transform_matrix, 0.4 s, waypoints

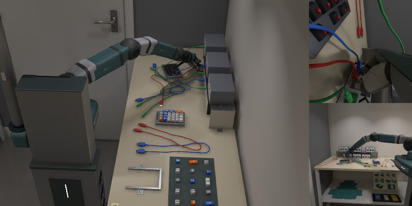R 661 -583 39, 1 -67 -74, 100 -5 7, 1, tips 23 35 124, 16 58 126, 7 45 63. Base. Camera -1203 -419 1184, 80 4 -60, 5 -100 0
matrix: 0.086 0.996 0.015 0.661 0.737 -0.054 -0.674 -0.583 -0.670 0.069 -0.739 0.039; gripper: 0.001; thumb: 0.023 0.035 0.124; index: 0.016 0.058 0.126; middle: 0.007 0.045 0.063
base: 0.000 0.000 0.000

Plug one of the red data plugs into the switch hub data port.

matrix: 0.088 0.996 0.013 0.659 0.736 -0.056 -0.675 -0.589 -0.672 0.069 -0.738 0.037; gripper: 0.000; thumb: 0.015 0.068 0.108; index: 0.023 0.022 0.105; middle: 0.006 0.045 0.063
base: 0.000 0.000 -0.001
